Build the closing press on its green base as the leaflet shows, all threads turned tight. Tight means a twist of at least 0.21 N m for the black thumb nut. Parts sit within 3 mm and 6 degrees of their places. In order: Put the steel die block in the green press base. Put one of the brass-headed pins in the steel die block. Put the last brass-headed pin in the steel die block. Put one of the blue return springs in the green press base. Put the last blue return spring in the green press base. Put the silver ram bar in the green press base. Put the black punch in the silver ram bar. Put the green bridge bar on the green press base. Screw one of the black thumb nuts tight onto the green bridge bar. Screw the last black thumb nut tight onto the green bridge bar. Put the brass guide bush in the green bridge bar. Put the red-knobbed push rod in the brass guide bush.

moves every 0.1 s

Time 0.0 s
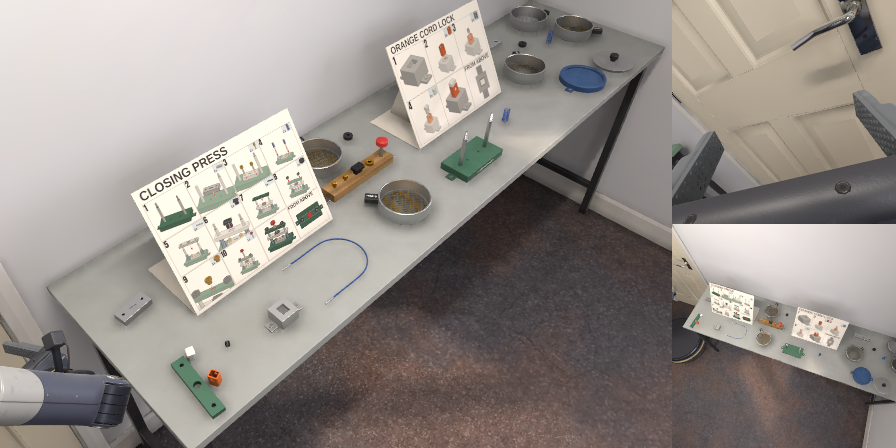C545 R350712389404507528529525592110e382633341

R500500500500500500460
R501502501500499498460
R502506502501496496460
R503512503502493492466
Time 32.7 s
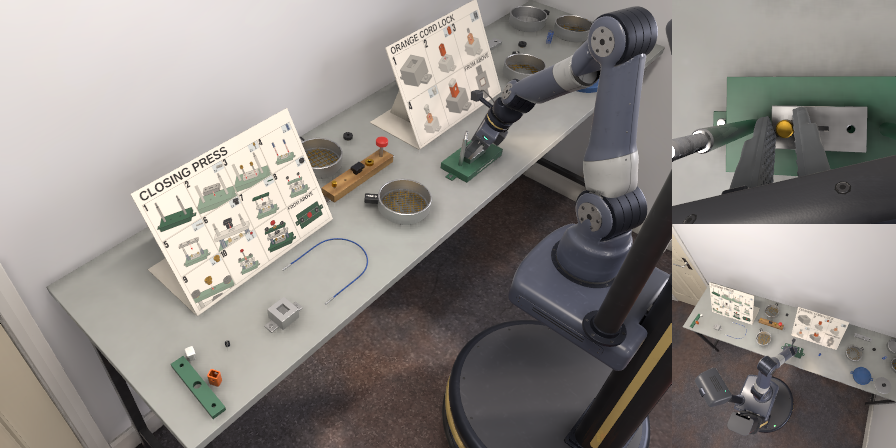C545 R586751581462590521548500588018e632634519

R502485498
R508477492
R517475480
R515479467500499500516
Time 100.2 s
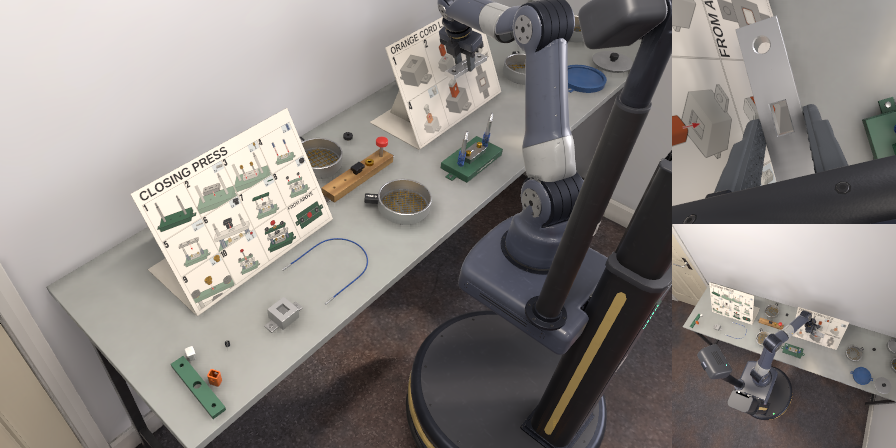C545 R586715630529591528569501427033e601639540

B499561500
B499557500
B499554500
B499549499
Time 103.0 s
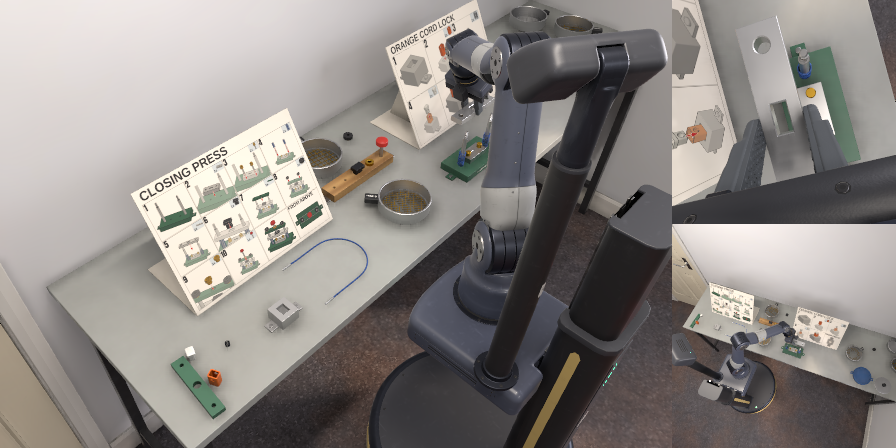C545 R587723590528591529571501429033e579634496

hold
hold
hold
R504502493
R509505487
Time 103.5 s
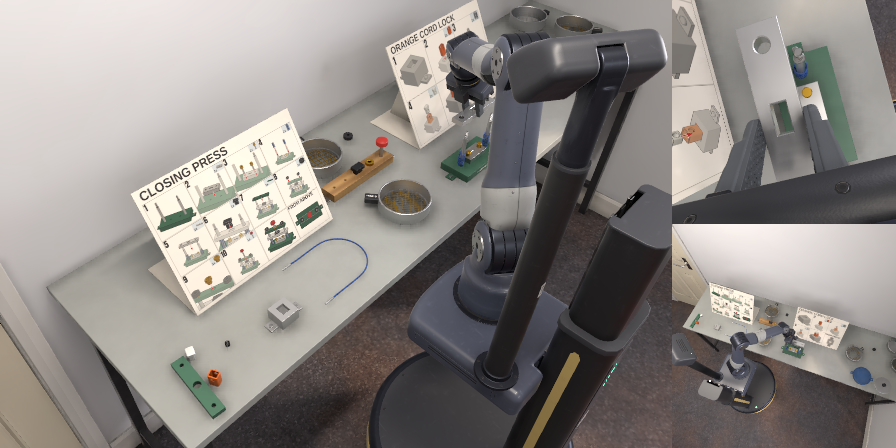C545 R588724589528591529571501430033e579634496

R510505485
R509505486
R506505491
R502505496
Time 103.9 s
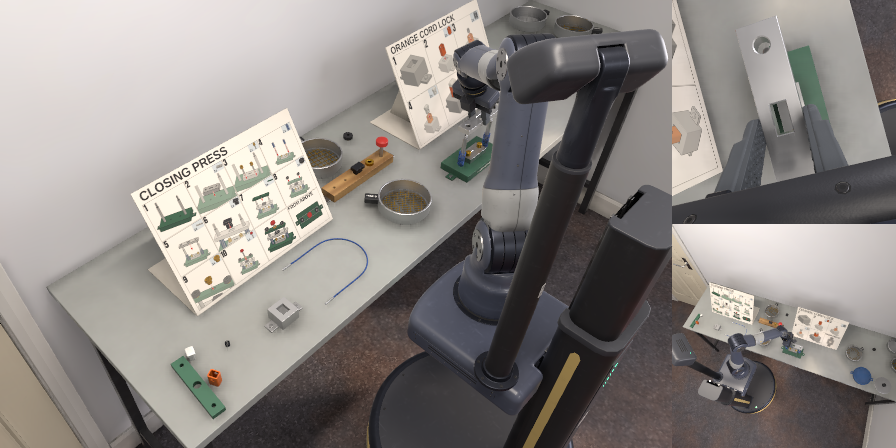C545 R592726584528591529571501429033e581633492

R500504499
R500505500
R500510500
R500513499
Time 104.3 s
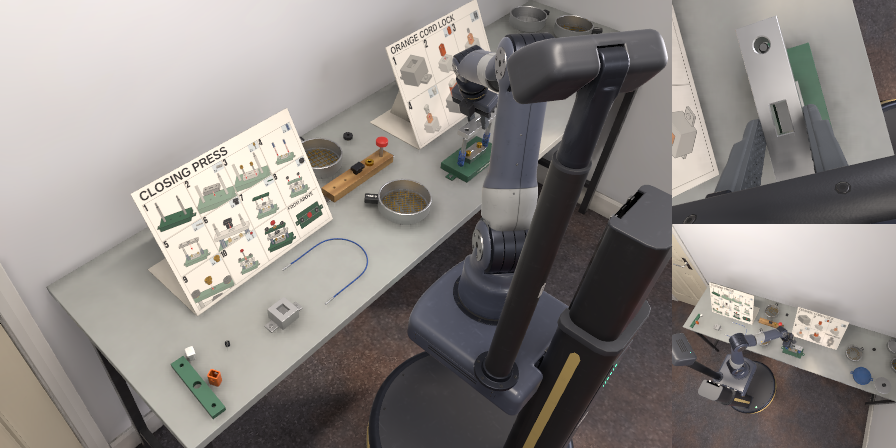C545 R592730584528591529571501429033e581633494

R500510499
R500507499
R500508500
R500512500
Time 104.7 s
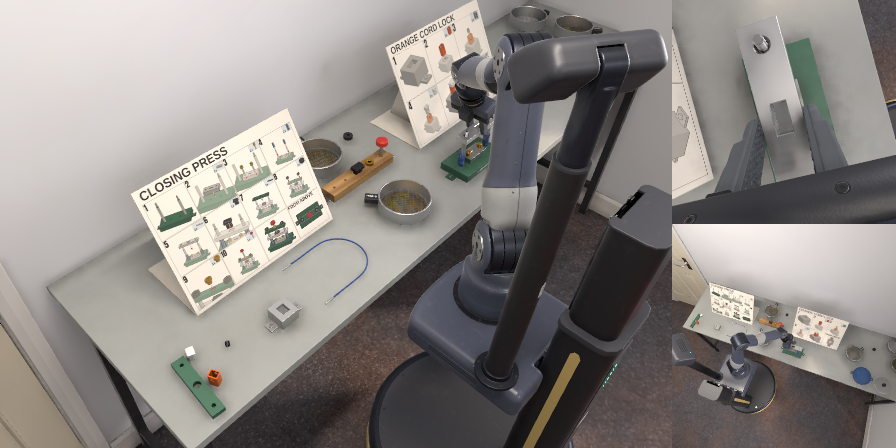C545 R592734584528591529571501429033e580634496

R500518499
R500522499
R500518500
R500511500
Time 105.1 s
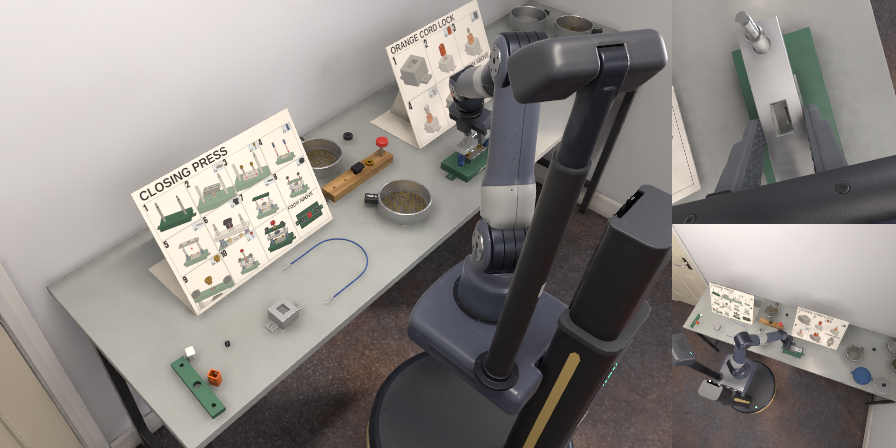C545 R592743584528591529571501429033e580636501

R500505499
hold
hold
hold
R500500500500500500510
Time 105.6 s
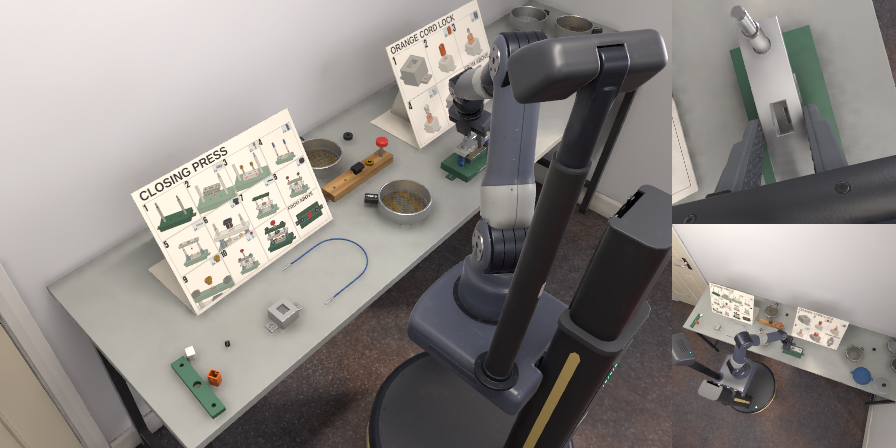C545 R592744584528591530571501429033e580636501

R500500500500500500508
hold
hold
R500497499
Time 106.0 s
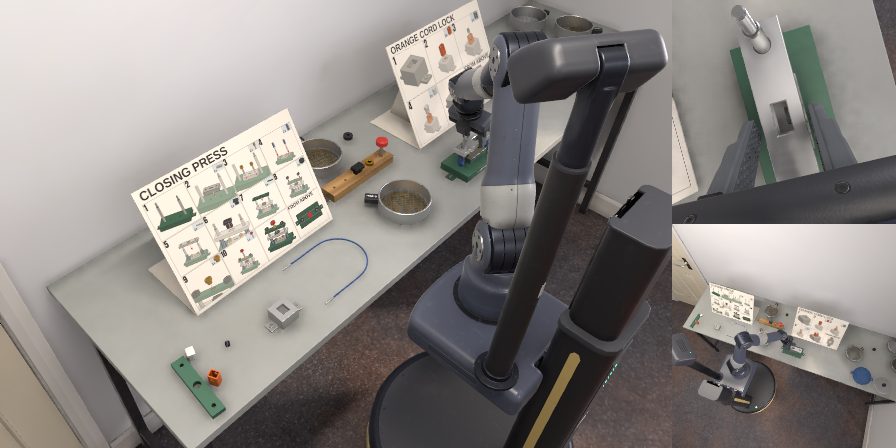C545 R592744584529591529571501429041e580636501

R500489500
R498480501
R489473506
R477469512500500500494
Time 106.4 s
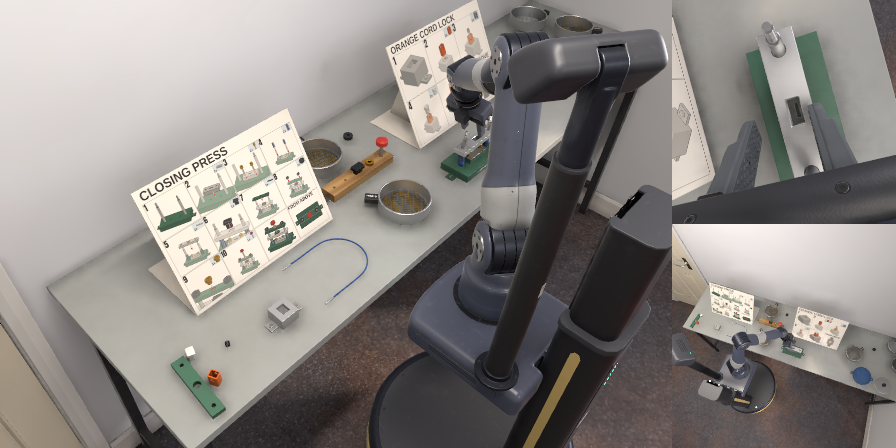C545 R588734586528591530571501429041e580635498

R465472512502499503500
R458479508504498507500
R456488500506497511500
R456496494507497514500
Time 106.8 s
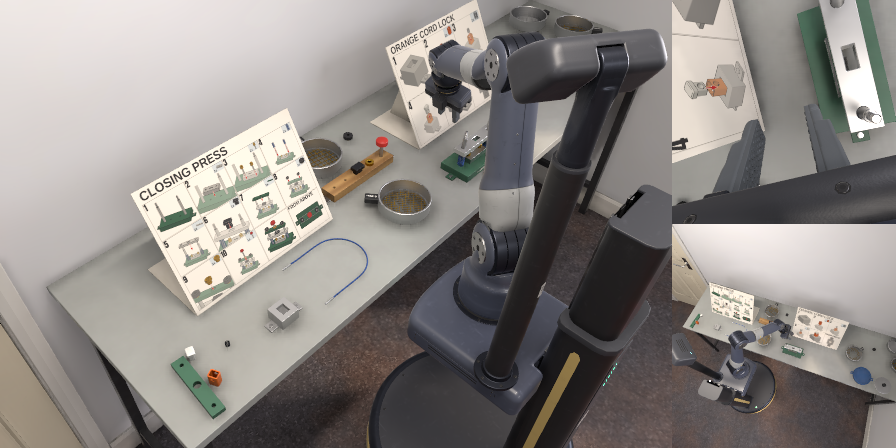C545 R570727588516592537572514432035e577634494

R456501489508496516500
R455504486508496515500
R454506483506497512500
R453507482505498509500
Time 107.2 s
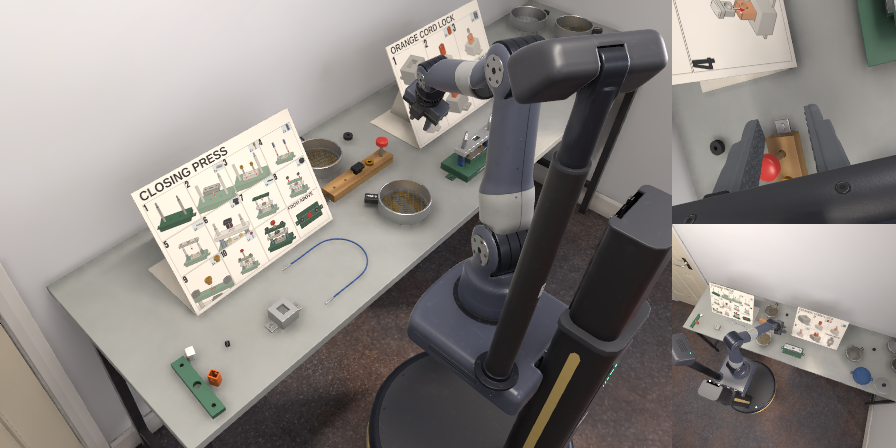C545 R550728583497588547570535438035e575632488

R453508482
R456509482499500500500
R459510482496501494500
R461511482494502489500
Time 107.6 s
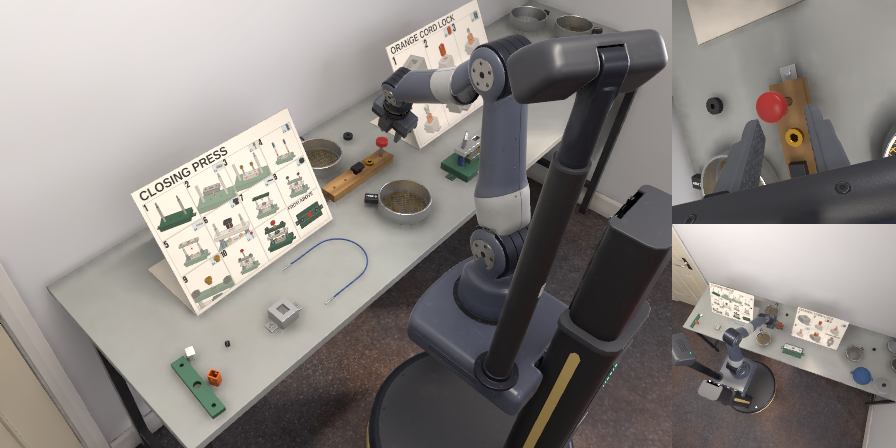C545 R530733575501589545571531437035e569633488

R464511483493503486500
R468512484492503485500
R471516485492503486500
R474520486493503488500
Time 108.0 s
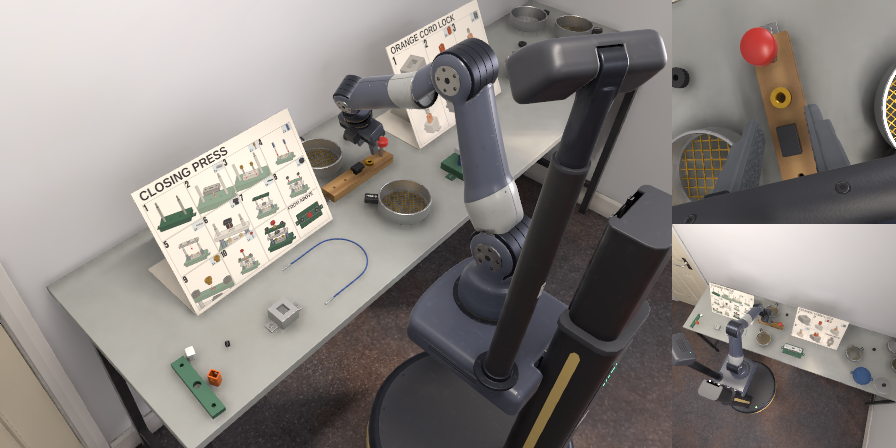C545 R516739568523592533572507431035e554639496

R483520491496502492500
R492517496498501496500
R498511499
R500506499
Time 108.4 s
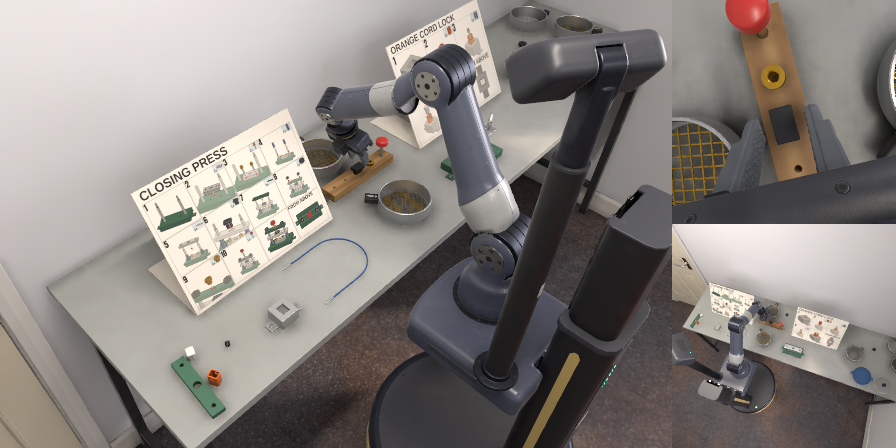C545 R512746566529591530571501430035e546644500

hold
hold
hold
R500506502
R499512504500501500500
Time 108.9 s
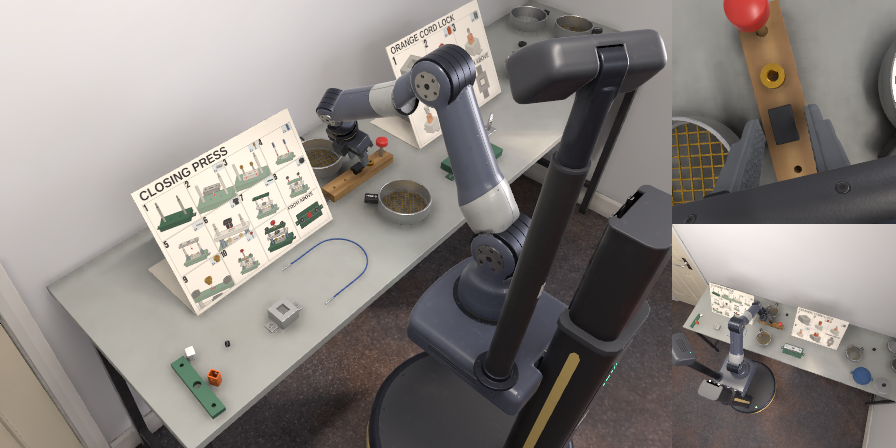C545 R512747566528591530571501430035e546645501

R500513503
R500511501
R501508500
R501504499
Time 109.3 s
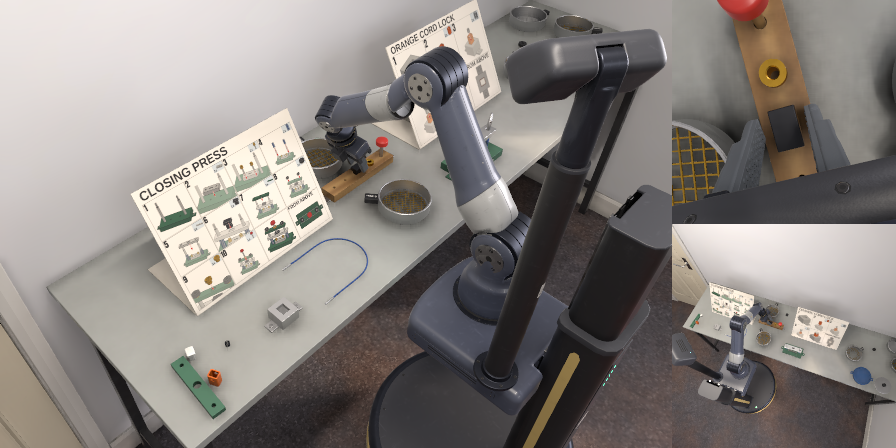C545 R512752567529591530571501429035e543647503

hold
hold
hold
R500499500500500500492
hold
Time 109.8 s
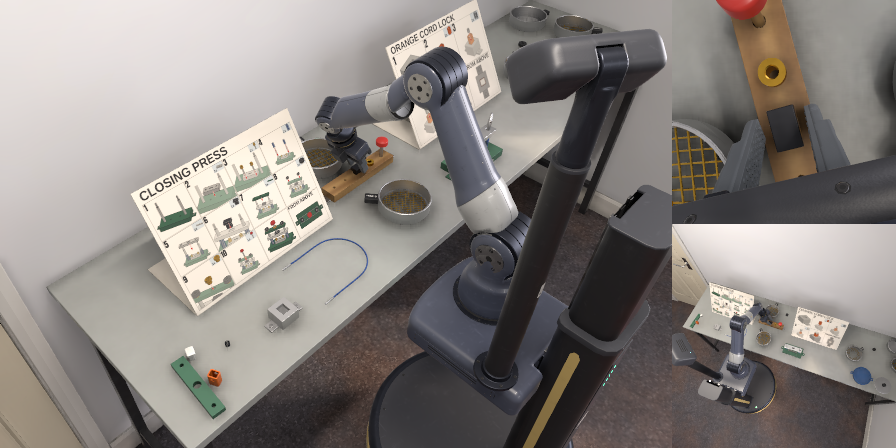C545 R512753567529591530571501429031e543647503

R501500500
R501500500500500500492
hold
R501499500500500500492
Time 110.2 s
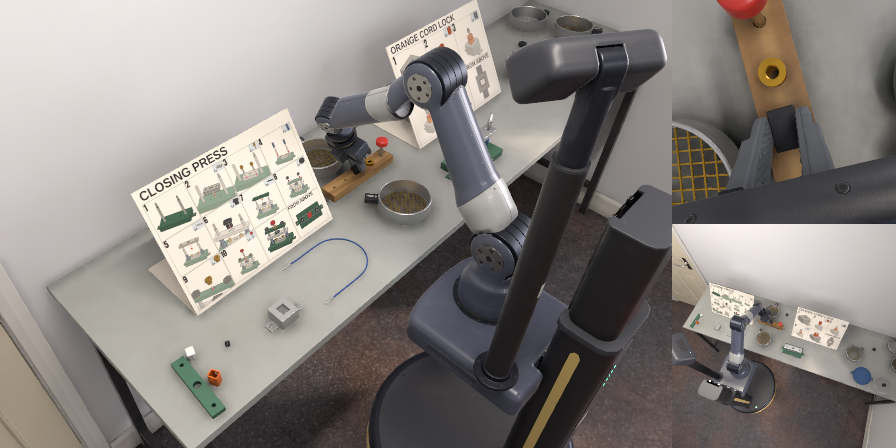C545 R512753567529591530571501429022e543647503

hold
hold
R501494499
R501484499
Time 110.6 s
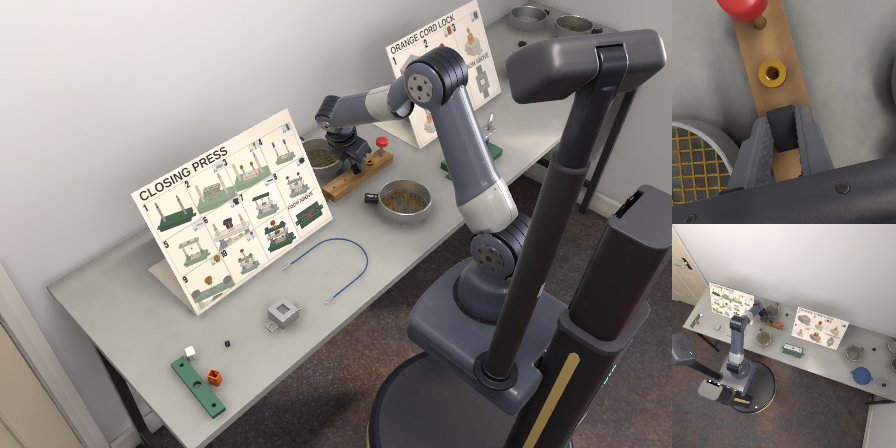C545 R512751567529591530571500429021e543647503

R507473501499500502500
R518465504498500505500
R530467507497499507500
R539474509496499510500
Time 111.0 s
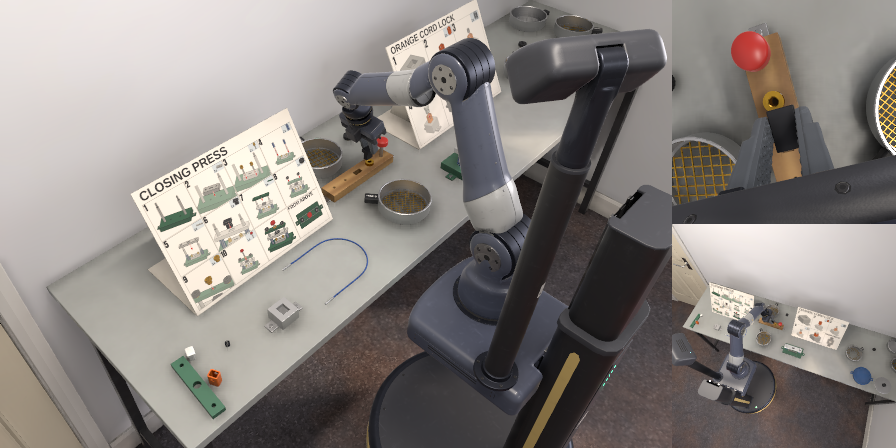C545 R521738569521594527571504430021e554640498

R544480511496499511500
R547483512496499510500
R548486512496499508500
R549488512497500506500
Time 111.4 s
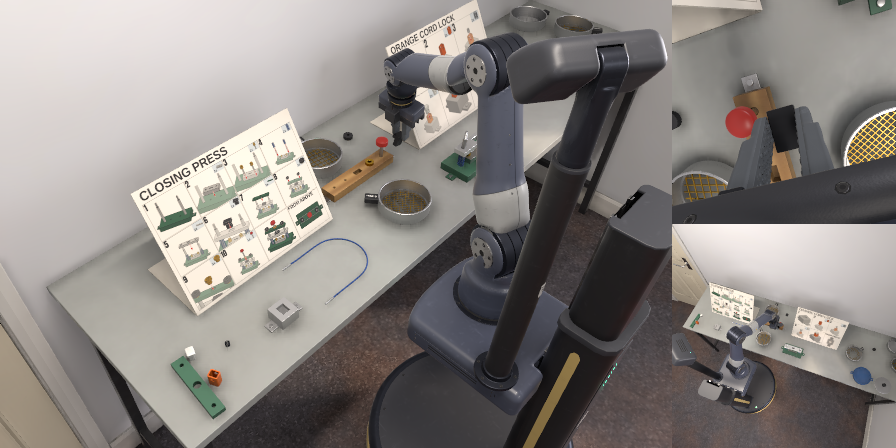C545 R541731575506597521571511431021e568635494

R549489513
R550490513
R550492513501500497500
R552493514502500494500
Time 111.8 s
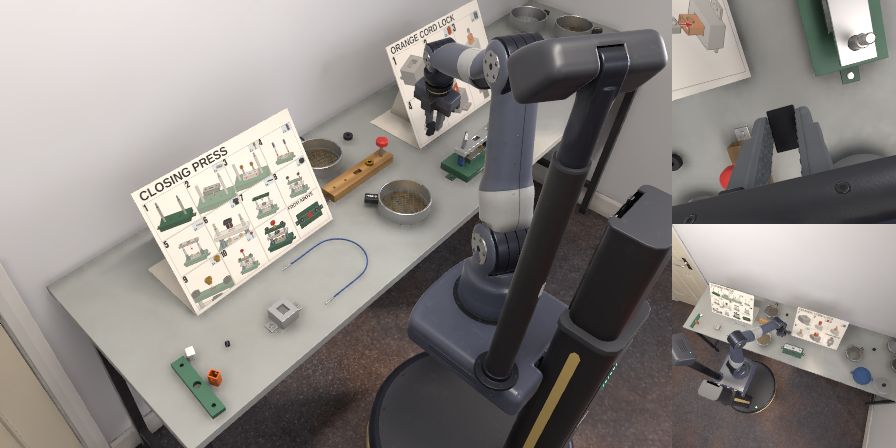C545 R564727580507597522571510431021e576633493

R553495514504501491500
R554496515505502489500
R552498512505501488500
R548503509505501487500
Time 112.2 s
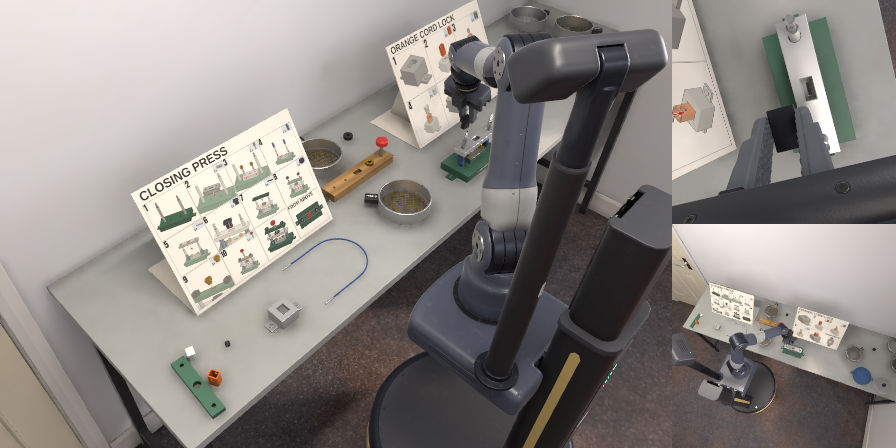C545 R587726586522594527571504430021e580633494

R535509503504501490500
R515514498
R502514497501500498500
R498510498
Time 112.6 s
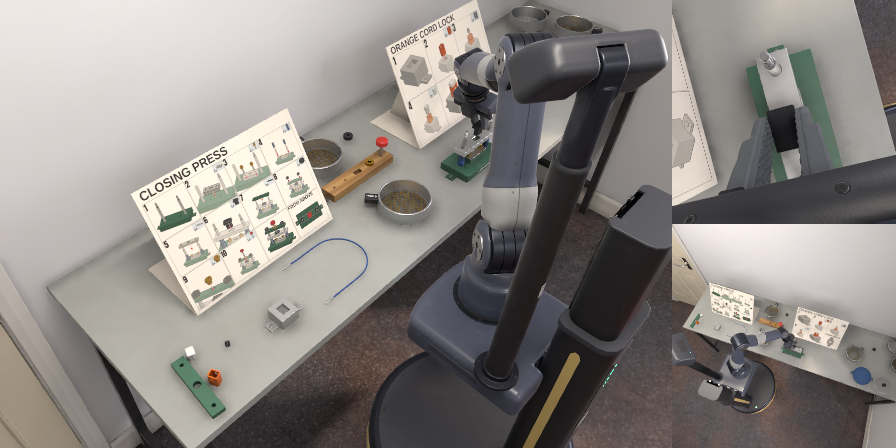C545 R593732586529591530571500429021e581634496

R499505499
hold
hold
hold
R500501500
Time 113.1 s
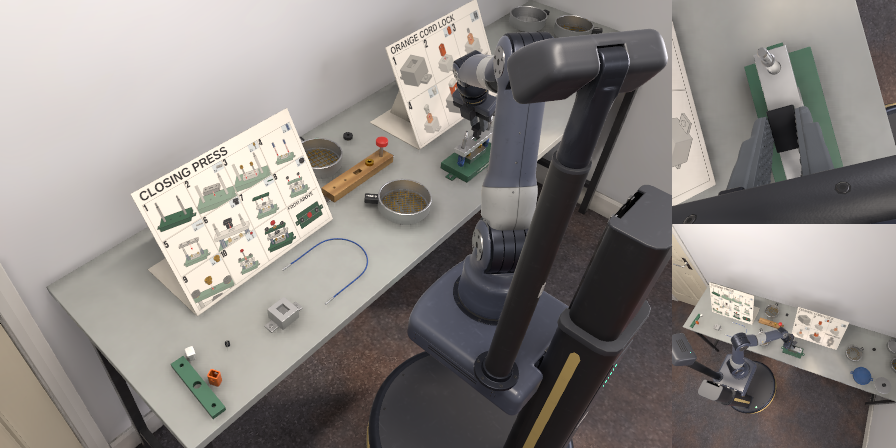C545 R593733585529591530571500429021e581634496

R500504500
R500505499
R500504499
R500504500
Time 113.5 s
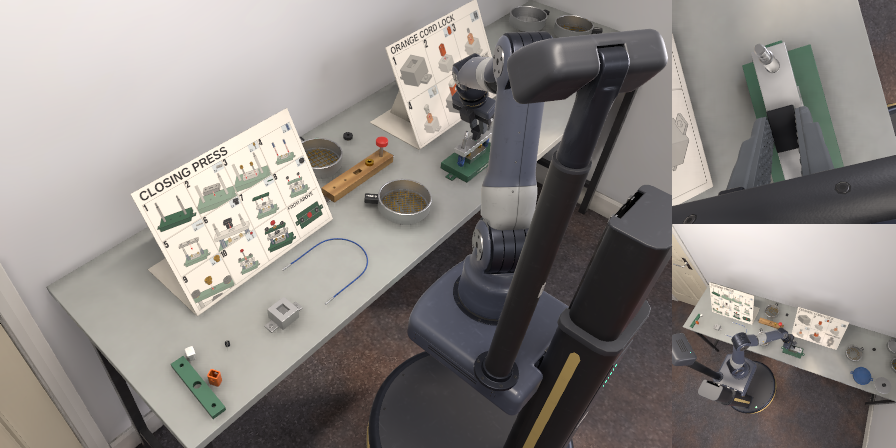C545 R593735585529591530571500429021e581634497

R500504500
hold
R500501499
R500500499
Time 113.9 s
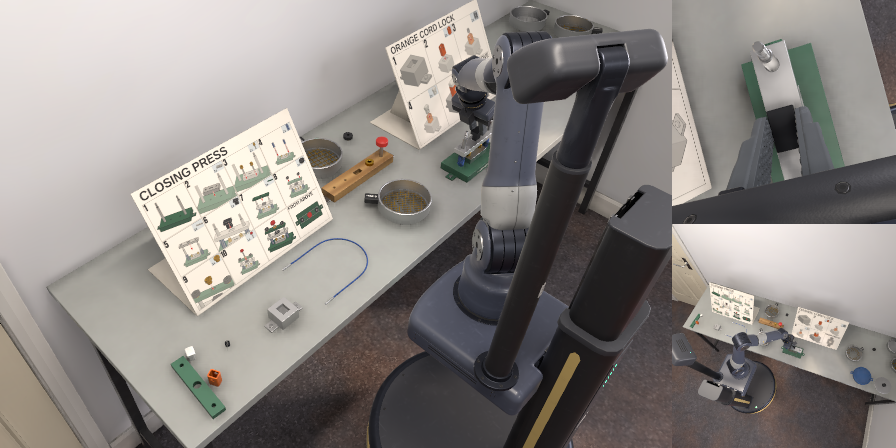C545 R593736586529591530571500429021e581635498

hold
R500500499
R500505499
R500510499
R500510500500500501500
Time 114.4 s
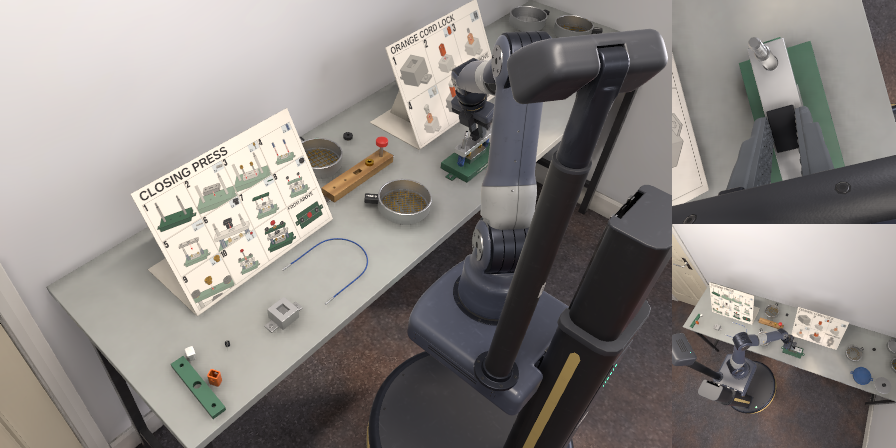C545 R593739585529591530571500429021e580635499

R500507500
hold
hold
hold
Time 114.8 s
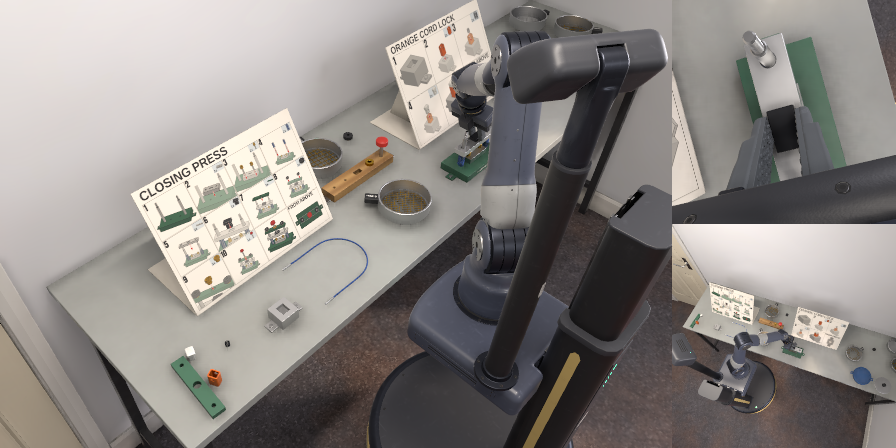C545 R593741585529591530571501429021e581636500

R500500500500500500510
R500499500500500500508
hold
hold
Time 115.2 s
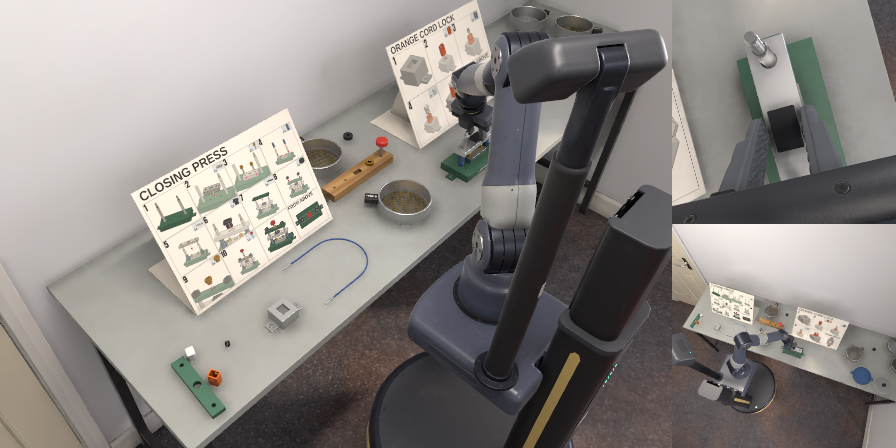C545 R593740586529591530571501429029e580636500

R500494499
R500484498
R493477491500498500515
R482476480499495500500
